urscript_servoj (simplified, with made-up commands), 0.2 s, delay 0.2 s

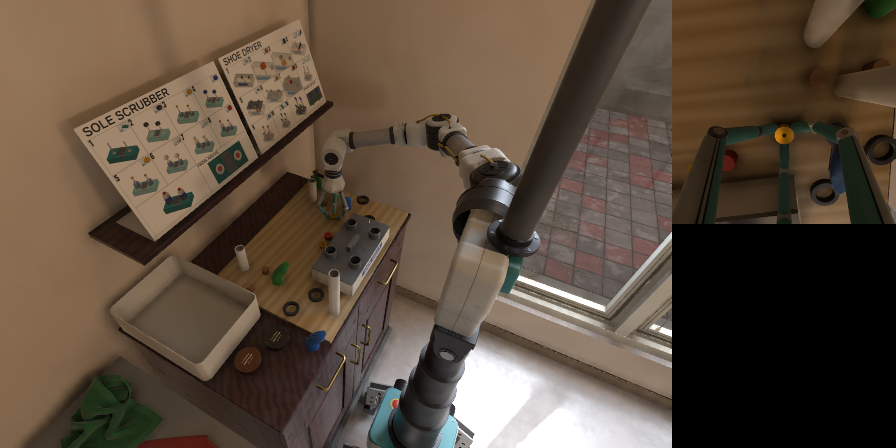R joints 69 61 -84 78 -98 75 -33, 543 -397 26, 1 0 -100, -64 -77 0, 22, tips 0 -17 198, 16 9 198, -15 9 198. Torso joints 496. Base. Camera 44 551 1019, 33 -64 -69, -89 -46 0
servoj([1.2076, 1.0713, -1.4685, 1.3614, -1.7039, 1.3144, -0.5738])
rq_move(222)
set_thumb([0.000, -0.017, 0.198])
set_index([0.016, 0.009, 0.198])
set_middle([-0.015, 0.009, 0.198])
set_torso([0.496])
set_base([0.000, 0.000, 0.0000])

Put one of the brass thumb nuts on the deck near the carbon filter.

servoj([1.2789, 1.1430, -1.4411, 1.5138, -1.6950, 1.4272, -0.5842])
rq_move(243)
set_thumb([0.000, 0.000, 0.192])
set_index([-0.009, -0.005, 0.188])
set_middle([0.009, -0.006, 0.187])
set_base([0.000, 0.000, -0.0001])
